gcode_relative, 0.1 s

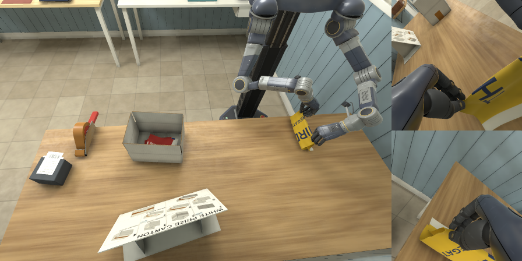R 377 81 920, 0 1 -100, -1 100 1, 0, tips 15 40 125, 21 54 126, 4 52 126, -13 47 122, -28 50 109. L 557 82 917, -1 0 -100, 0 100 0, 0, tips 15 -39 125, 22 -52 126, 4 -51 126, -13 -47 121, -28 -49 109. Base. Camera 1020 -593 1745, -54 5 -84, 5 100 3

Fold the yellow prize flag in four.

T1 G91 G1 X0.5 Y-7.7 Z-8.5
T2 G91 G1 X0.0 Y-7.3 Z-8.4
